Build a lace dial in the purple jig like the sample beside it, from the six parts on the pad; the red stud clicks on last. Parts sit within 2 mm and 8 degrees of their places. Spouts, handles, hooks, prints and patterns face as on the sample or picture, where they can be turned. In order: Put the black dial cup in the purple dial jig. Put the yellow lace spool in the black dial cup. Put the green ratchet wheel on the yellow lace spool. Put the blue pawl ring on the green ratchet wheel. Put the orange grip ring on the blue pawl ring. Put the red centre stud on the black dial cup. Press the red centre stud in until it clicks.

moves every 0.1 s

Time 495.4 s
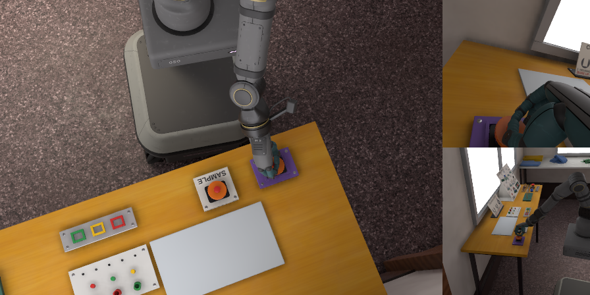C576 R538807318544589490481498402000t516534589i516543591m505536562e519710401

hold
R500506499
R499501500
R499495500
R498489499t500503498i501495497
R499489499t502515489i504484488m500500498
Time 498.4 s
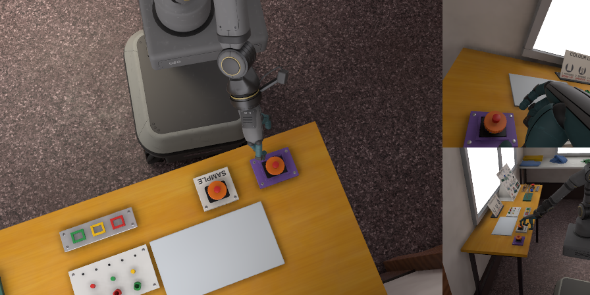C576 R531793329543590490481498402031t512509591i513570592m506536562e499700415

hold
Rt501501500i500499500
hold
hold
hold
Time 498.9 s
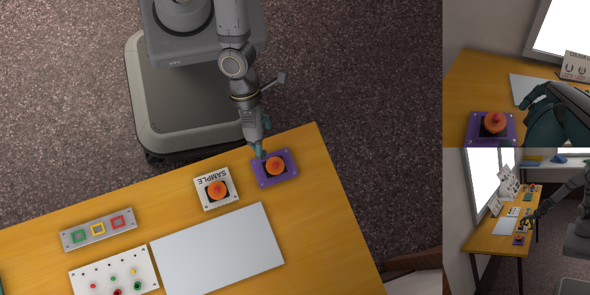C576 R531793329543590490481498402030t513510591i513569592m506536562e499700415

hold
hold
hold
hold
hold
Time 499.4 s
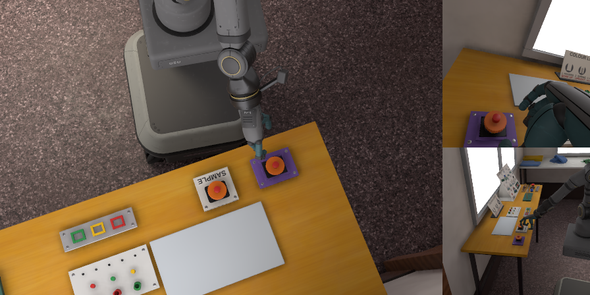C576 R531793329543590490481498402030t513510591i513569592m506536562e499700415

done
